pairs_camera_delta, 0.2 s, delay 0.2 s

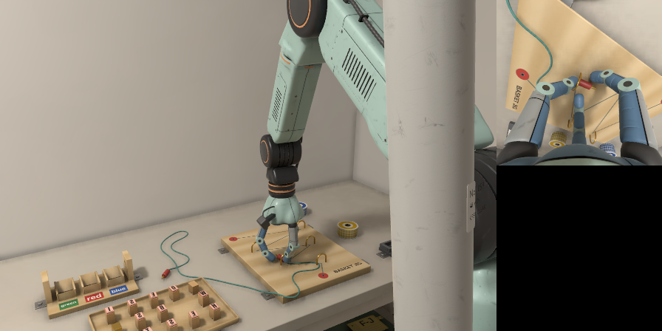R 84 208 1002, 5 97 26, -48 -20 85, 28, tips 0 -9 147, 24 14 146, -25 14 146. Base. Camera 548, -2 -95 -31

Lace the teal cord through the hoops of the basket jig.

position x=-1 y=+0 z=+1 grip=-6 thumb thumb_x=+0 thumb_y=-13 thumb_z=-4 index index_x=-10 index_y=-6 index_z=+2 middle middle_x=+10 middle_y=-6 middle_z=+2
